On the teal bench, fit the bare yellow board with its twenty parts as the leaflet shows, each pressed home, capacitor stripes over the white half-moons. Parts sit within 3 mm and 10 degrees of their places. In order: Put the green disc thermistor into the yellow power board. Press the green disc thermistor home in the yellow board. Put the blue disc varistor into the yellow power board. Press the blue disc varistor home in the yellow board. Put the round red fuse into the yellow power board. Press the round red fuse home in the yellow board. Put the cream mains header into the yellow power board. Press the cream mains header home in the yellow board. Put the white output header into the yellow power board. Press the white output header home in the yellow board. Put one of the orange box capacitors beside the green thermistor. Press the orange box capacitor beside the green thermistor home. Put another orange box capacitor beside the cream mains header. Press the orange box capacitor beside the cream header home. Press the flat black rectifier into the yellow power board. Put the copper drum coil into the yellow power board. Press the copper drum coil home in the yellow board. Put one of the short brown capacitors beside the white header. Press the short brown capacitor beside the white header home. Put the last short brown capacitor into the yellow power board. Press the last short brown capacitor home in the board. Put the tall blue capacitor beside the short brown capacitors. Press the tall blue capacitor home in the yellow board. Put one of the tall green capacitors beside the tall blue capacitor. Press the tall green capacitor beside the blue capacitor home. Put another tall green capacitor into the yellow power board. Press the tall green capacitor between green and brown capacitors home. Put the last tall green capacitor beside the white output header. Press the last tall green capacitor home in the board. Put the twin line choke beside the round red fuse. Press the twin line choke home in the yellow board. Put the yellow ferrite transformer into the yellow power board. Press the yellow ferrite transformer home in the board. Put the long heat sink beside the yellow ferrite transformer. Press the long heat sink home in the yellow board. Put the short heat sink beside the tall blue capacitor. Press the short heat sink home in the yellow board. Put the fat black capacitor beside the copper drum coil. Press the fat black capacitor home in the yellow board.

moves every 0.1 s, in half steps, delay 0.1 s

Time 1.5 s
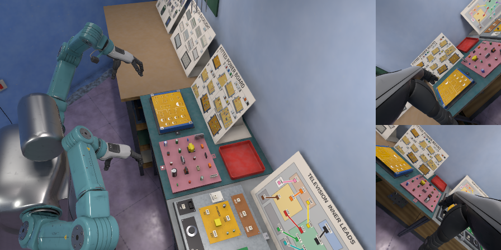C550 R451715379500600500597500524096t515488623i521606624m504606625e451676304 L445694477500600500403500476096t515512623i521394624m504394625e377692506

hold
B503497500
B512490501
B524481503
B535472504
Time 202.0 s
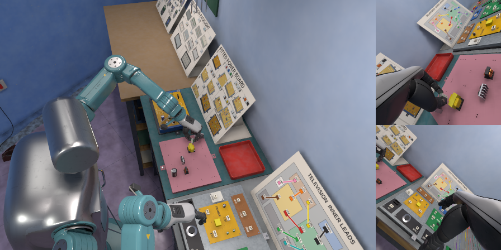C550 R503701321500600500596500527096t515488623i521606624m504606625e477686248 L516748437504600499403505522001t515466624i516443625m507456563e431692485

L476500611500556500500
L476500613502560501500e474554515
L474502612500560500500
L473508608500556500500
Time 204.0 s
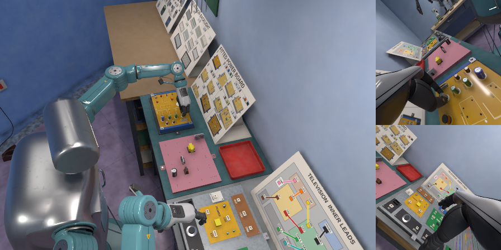C550 R504702321500600500596500527096t515488623i521606624m504606625e477686248 L506755480502600495459505591002t516465624i516443625m507455563e430708488

L500500500500470500500
L501500498500480500500
L500500500500492500500
hold
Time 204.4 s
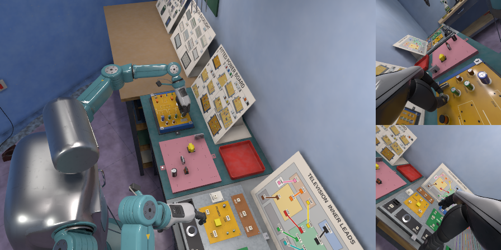C550 R503701321500600500596500527096t515488623i521606624m504606625e477686248 L505755480503600496445505584002t516465624i516443625m507455563e425708490

L500500500
hold
Lt500494498i501506498
L500502500t501500500i500501500
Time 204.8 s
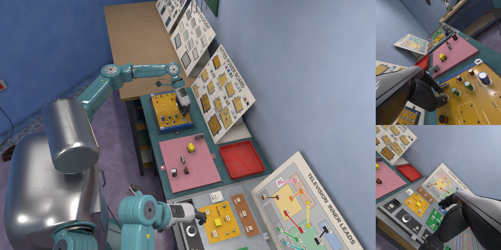C550 R503701321500600500596500527096t515488623i521606624m504606625e477686248 L505755480503600496445505583002t516465624i516443625m507455563e425708490

Lt500501500i500499500
Lt500501500i500498500
Lt500502500i500498500
Lt500502500i500498500
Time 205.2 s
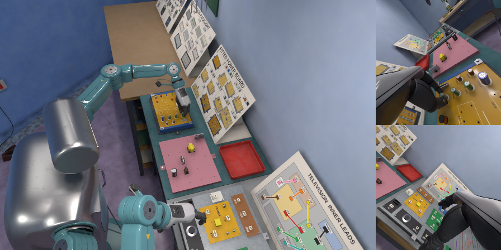C550 R503701321500600500596500527096t515488623i521606624m504606625e477686248 L505755480503600496445505583005t516467624i516441626m507455563e425709490

Lt500502500
Li499497500m500502503
Lt499500500m500501504
Lt499500500m499501508
L500492500500502500500m499499505
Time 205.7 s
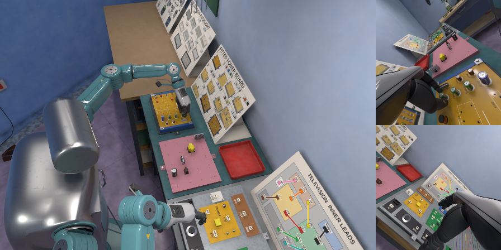C550 R503701321500600500596500527096t515488623i521606624m504606625e477686248 L505755480503600496445505583008t516469624i515437626m507456567e425709490

L501476498502508501500m500500503
L501472498502508501500t500496501i501506500m500500505
L501482498
L500496500500502500500t500495500i501506500
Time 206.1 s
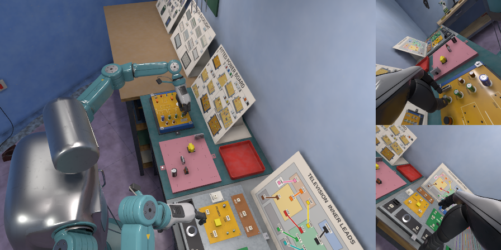C550 R503701321500600500596500527096t515488623i521606624m504606625e477686248 L505751480502600496448504585005t515468625i516439626m506457572e426707489

Lt500494500i501506500
Lt499494500i500506500
Li500506499
L500504500t500497499i500504499
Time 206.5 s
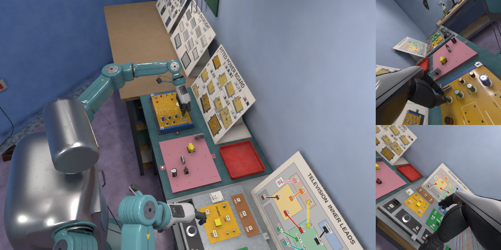C550 R503701321500600500596500527096t515488623i521606624m504606625e477686248 L505751480502600496449504586000t515461625i516446626m506456574e426707489

L500510500t501494498i501507498m500500499
L500516500t501490497i502510497m500500497
L500516500t501492497i502509497
L500520500t501490496i502511496m500500497
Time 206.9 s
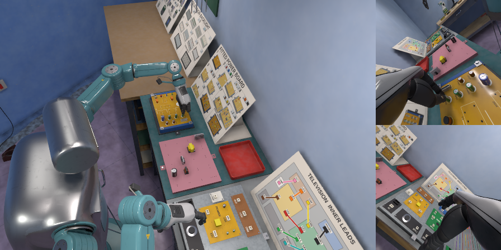C550 R503701321500600500596500527096t515488623i521606624m504606625e477686248 L505752480503600496449505586000t515459624i517449625m506456573e426708489

L500526500t501490497i501509497m500500497
L500528500t501493498i500505498m500500497
Lt501492498m500500497
hold
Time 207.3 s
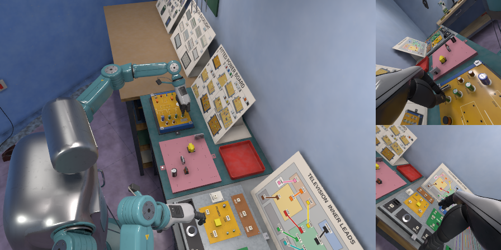C550 R503701320500600500596500527096t515488623i521606624m504606625e477686248 L505752480503600497449505586000t514460624i517450625m506456569e426708489

Lt502493499i501504499
Lm500500501
L500524500t501494499i500503499m500500502
L500514500t502490497i501508497m500500501
L501500498i501509497m500500499e498492499
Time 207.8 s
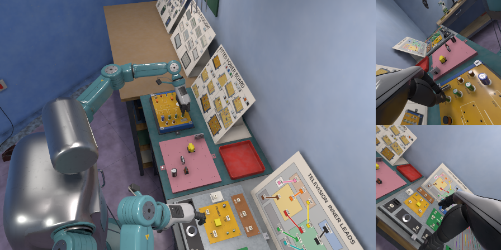C550 R503701321500600500596500527096t515488623i521606624m504606625e477686248 L505752480503600497449504586000t514459625i517449625m506456569e426708489

L501488492499496502500t502496498i501503499m500500501
L502478479500490500500t501506500i499491501m500500503
L502478453500476500500t501513500i498484501m500500506
L502486425500462500500t501513500i498483501
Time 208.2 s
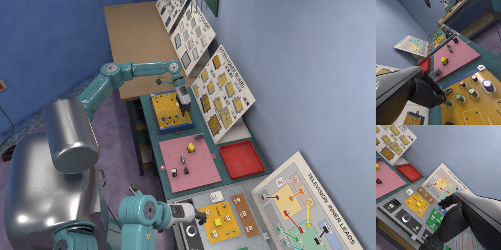C550 R503701321500600500596500527096t515488623i521606624m504606625e477686248 L506749477502600497444504583000t515463625i517448626m506456571e425706490

L504494400500450500500t500509500i498485500
L506496386498444499500i500494499e474480507
L504498383498444499500e496472498
L505498387498446499500i500501499
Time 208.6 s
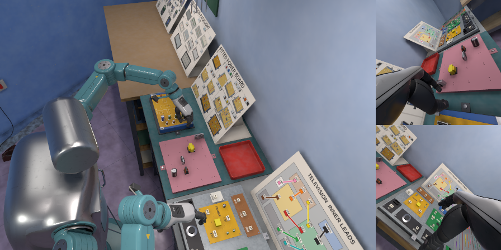C550 R503701321500600500596500527096t515488623i521606624m504606625e477685248 L507748455503600498418503557014t515473625i515432626m506456574e419703492

L504500389498446499500
L506502390498444499500
L507500386498442499500
L507500382498440499500e606470435
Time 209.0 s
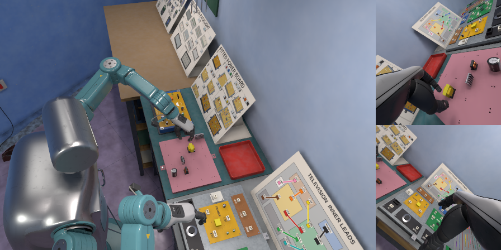C550 R503701321500600500596500527096t515488623i521606624m504606625e477685248 L508748432503600500402503522014t515474625i515433625m506456574e426698488

L506500384499440497500e615468415
L507500393501444498500
L506500412498456499500
L502508436498468499500
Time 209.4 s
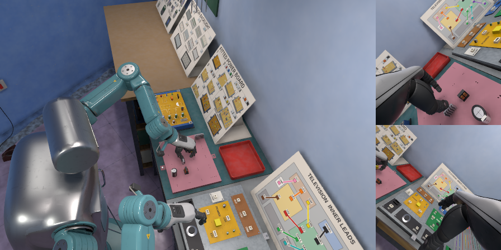C550 R503701321500600500596500527096t515488623i521606624m504606625e477685248 L510748409504600501402505481014t515474625i515433625m506456574e449692472

L502510462500480500500
L500506483
L500502496500498500500
hold
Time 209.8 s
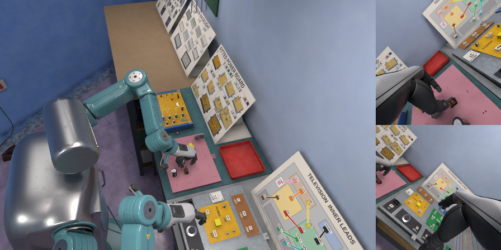C550 R503701321500600500596500527096t515488623i521606624m504606625e477685248 L510749402504600502405505469014t515474625i515433625m506456574e458692462

hold
L500518500
L500536500
L500542500e505516498
L500538500
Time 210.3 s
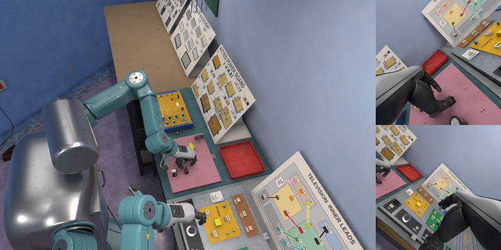C550 R503701321500600500596500527096t515488623i521606624m504606625e477686248 L510753402504600501405505469014t515474625i515433625m506456574e459694462

L500530500
L500522500
L500510500
hold
